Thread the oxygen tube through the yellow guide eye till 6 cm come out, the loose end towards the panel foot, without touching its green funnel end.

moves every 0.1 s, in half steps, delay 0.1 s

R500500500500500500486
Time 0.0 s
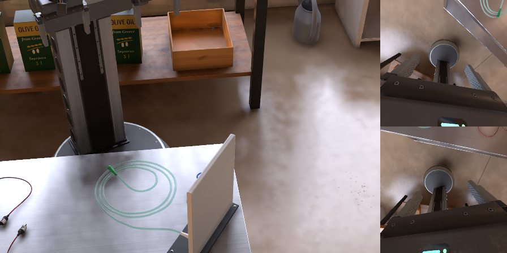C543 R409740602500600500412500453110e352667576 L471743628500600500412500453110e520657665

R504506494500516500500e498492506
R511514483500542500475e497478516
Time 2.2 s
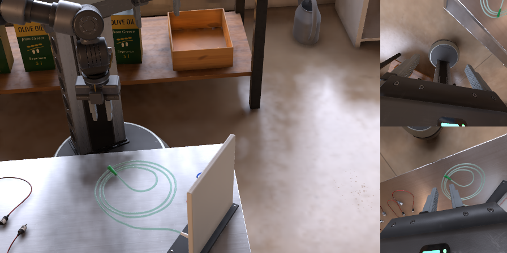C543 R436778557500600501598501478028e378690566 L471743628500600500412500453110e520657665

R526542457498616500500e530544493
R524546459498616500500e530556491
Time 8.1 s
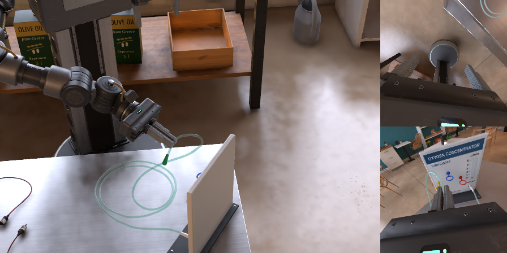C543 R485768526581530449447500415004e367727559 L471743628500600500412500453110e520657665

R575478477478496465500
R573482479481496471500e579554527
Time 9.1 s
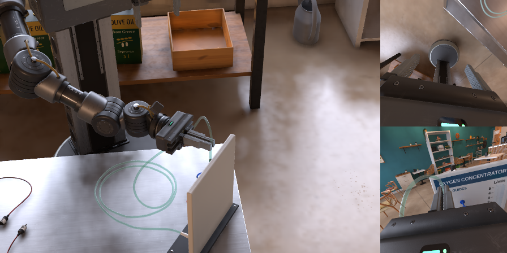C543 R508763518587497450450500413004e390743567 L471743628500600500412500453110e520657665

hold
hold
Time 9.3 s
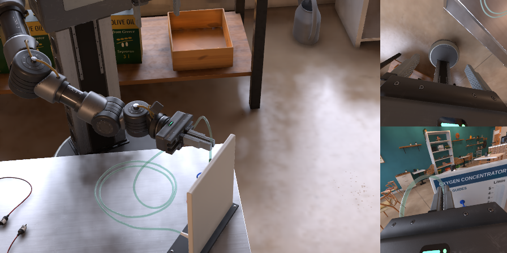C543 R508763518587497450450500413004e390743567 L471743628500600500412500453110e520657665

hold
hold
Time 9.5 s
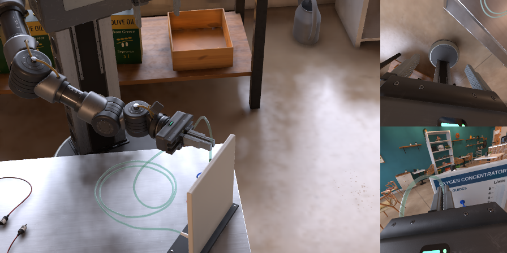C543 R508763518587497450450500413004e390743567 L471743628500600500412500453110e520657665

hold
R502506498
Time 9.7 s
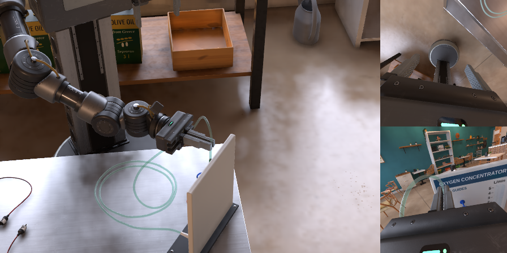C543 R508763518587497450450500413004e390743567 L471743628500600500412500453110e520657665

R504514498
R506520498
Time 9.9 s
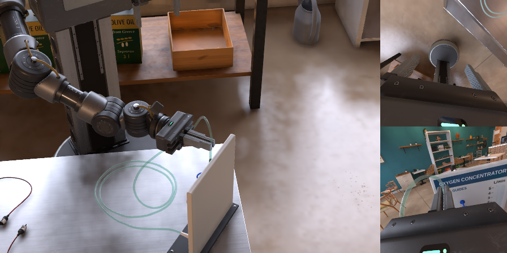C543 R508763518587497450450500413004e390743567 L471743628500600500412500453110e520657665

R504522500
R502524500
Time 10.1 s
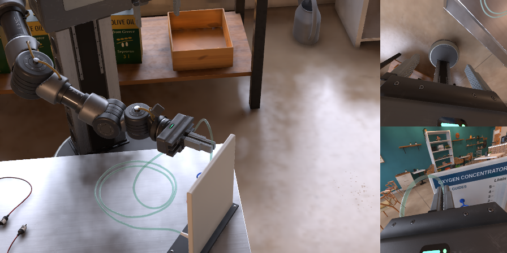C543 R508765518587497450450500413004e391744568 L471743628500600500412500453110e520657665

R500524500
R498526502
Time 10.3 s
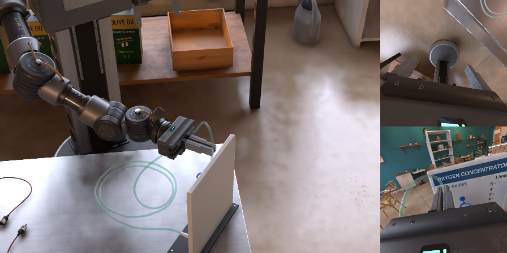C543 R509767518587497450450500413004e392746568 L471743628500600500412500453110e520657665

R496530506
R494540510
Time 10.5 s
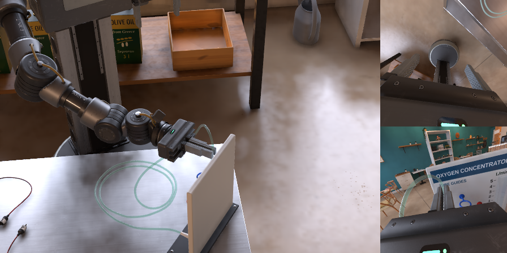C543 R509770518587497450450500413004e392748569 L471743628500600500412500453110e520657665

R494548510e511528512
R496560508
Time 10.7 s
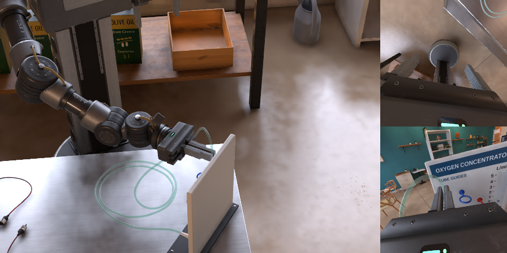C543 R508773519587497450450500413004e392751570 L471743628500600500412500453110e520657665

R500558504
R500552502
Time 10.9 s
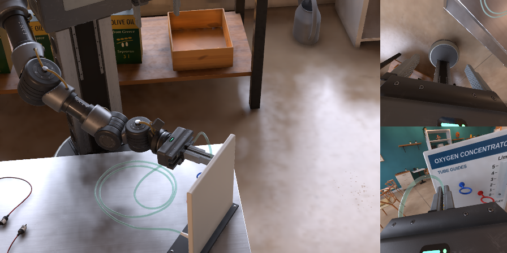C543 R508779519587497450450500413004e394754572 L471743628500600500412500453110e520657665

R500538502
R498518500
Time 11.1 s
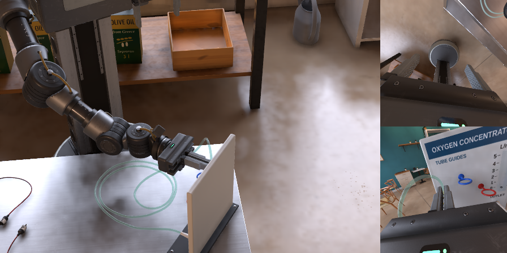C543 R508785520587497450450500413004e396758574 L471743628500600500412500453110e520657665

R500506502
hold
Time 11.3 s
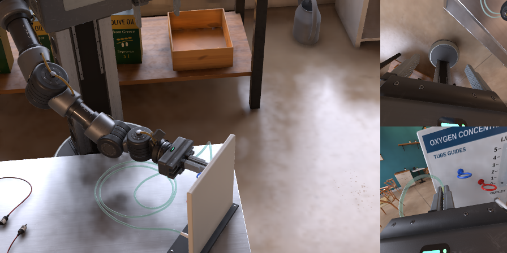C543 R508787520587497450450500413004e396760576 L471743628500600500412500453110e520657665

hold
hold
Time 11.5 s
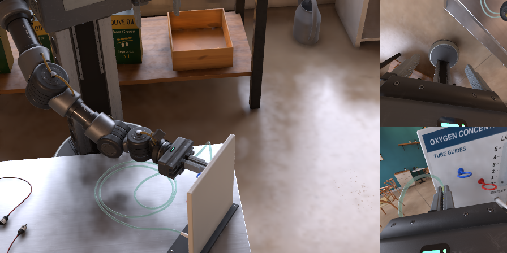C543 R508787520587497450450500413004e396760576 L471743628500600500412500453110e520657665

hold
hold
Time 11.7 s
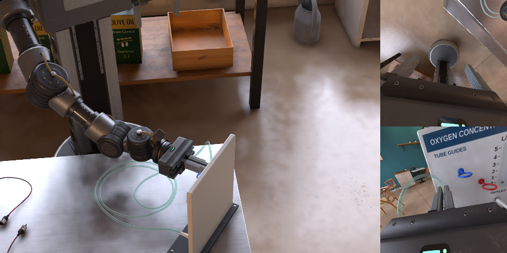C543 R508787520587497450450500413004e396760576 L471743628500600500412500453110e520657665

hold
hold
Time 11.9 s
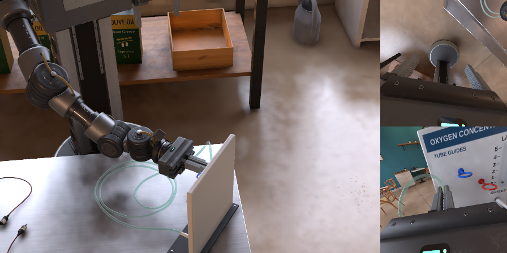C543 R508787520587497450450500413004e396760576 L471743628500600500412500453110e520657665

R500500500500500500515
hold
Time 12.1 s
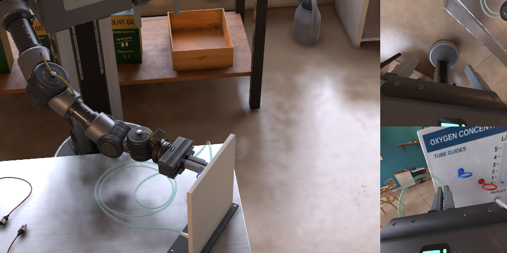C543 R508787520587497450450500413004e396760576 L471743628500600500412500453110e520657665

hold
hold
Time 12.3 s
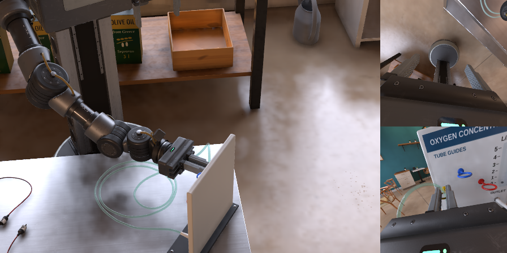C543 R508787520587497450450500413019e396760576 L471743628500600500412500453110e520657665

hold
R494500502
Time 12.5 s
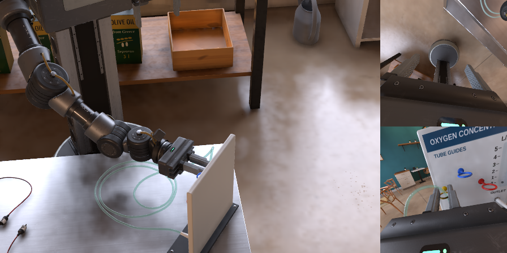C543 R508787520587497450450500413019e396760576 L471743628500600500412500453110e520657665

R488500507500500500503
R477498513
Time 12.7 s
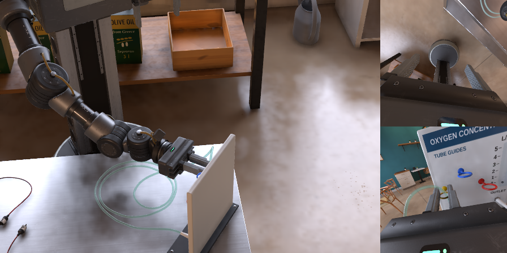C543 R508787520587497450450500413019e396760576 L471743628500600500412500453110e520657665

R465498520500500500519
R449490526e440482467
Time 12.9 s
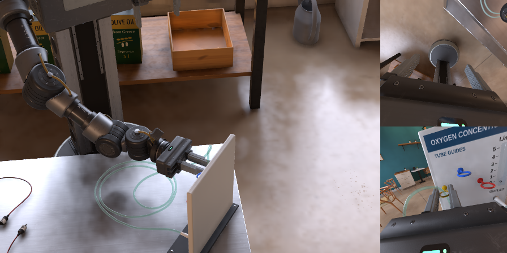C543 R506787521587497450450500413022e393760574 L471743628500600500412500453110e520657665

R441478535500500500514e430472463
R439462535e426464463
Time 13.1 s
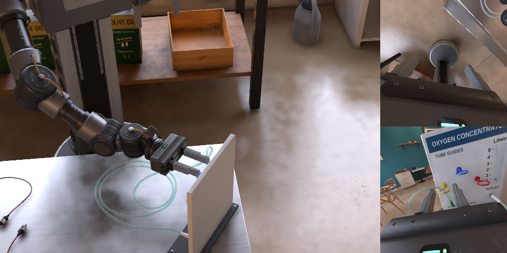C543 R501787524587497450450500413041e387758571 L471743628500600500412500453110e520657665

R441452535e426464467
R451452528e441468475
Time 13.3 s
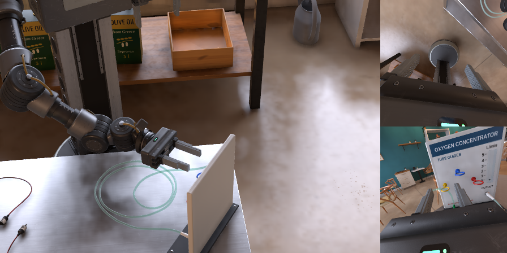C543 R495783527586497450450500413050e380755567 L471743628500600500412500453110e520657665

R465462522e459472482
R482478511
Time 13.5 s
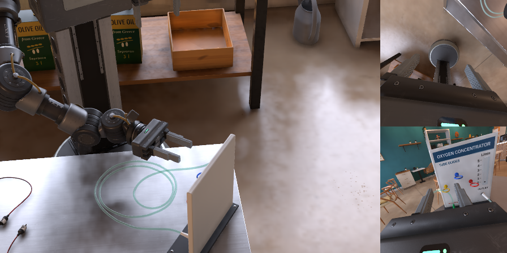C543 R490779530586497450450500414050e373751564 L471743628500600500412500453110e520657665

R494492504
hold
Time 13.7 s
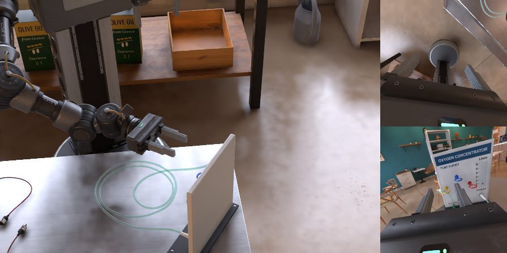C543 R487776532587497450450500413050e371749563 L471743628500600500412500453110e520657665

hold
hold
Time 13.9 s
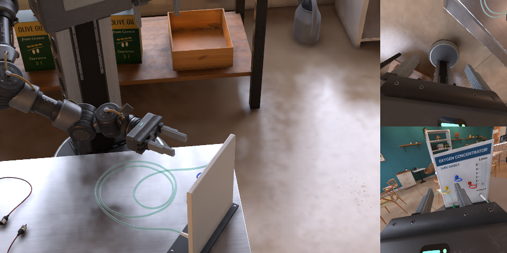C543 R487776532587497450450500413050e371749563 L471743628500600500412500453110e520657665

hold
hold
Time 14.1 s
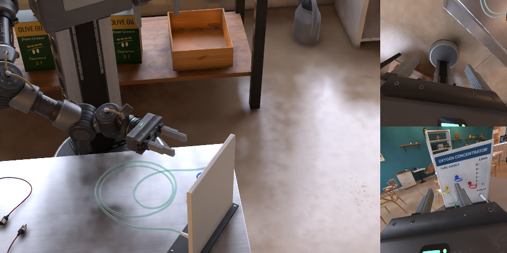C543 R487776532587497450450500413050e371749563 L471743628500600500412500453110e520657665

hold
hold
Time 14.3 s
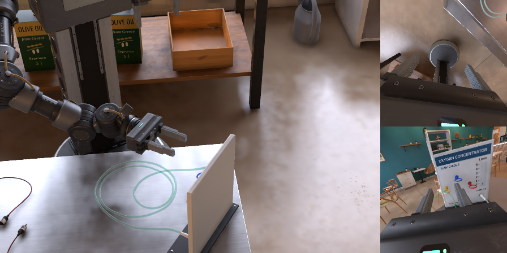C543 R487776532587497450450500413050e371749563 L471743628500600500412500453110e520657665

hold
hold
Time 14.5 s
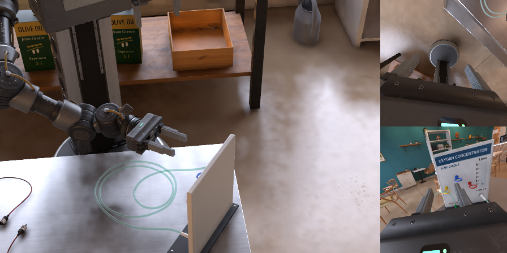C543 R487776532587497450450500413050e371749563 L471743628500600500412500453110e520657665

hold
hold
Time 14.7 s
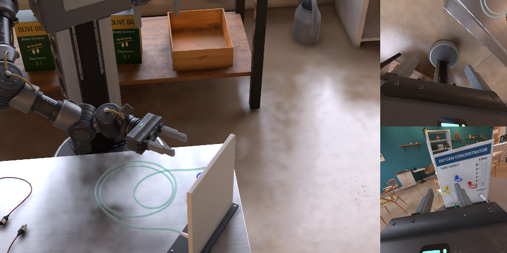C543 R487776532587497450450500413050e371749563 L471743628500600500412500453110e520657665

hold
hold
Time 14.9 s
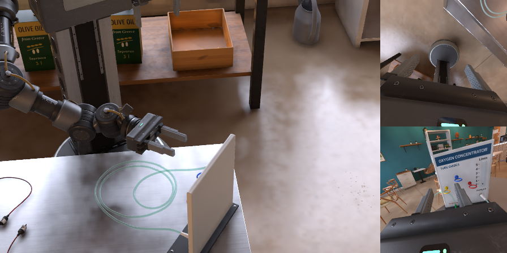C543 R487776532587497450450500413050e371749563 L471743628500600500412500453110e520657665

hold
hold
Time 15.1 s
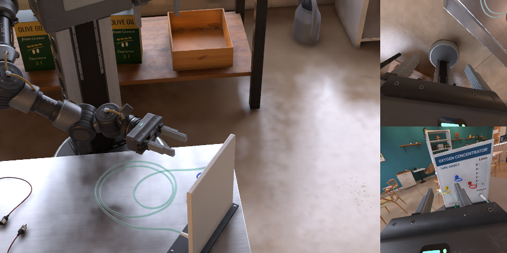C543 R487776532587497450450500413050e371749563 L471743628500600500412500453110e520657665

hold
hold
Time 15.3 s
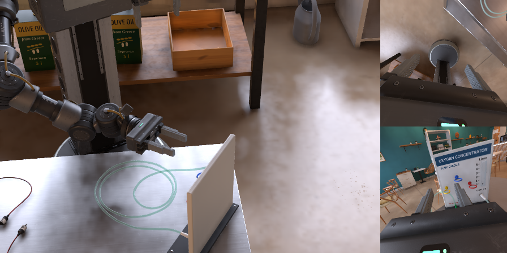C543 R487776532587497450450500413050e371749563 L471743628500600500412500453110e520657665

done
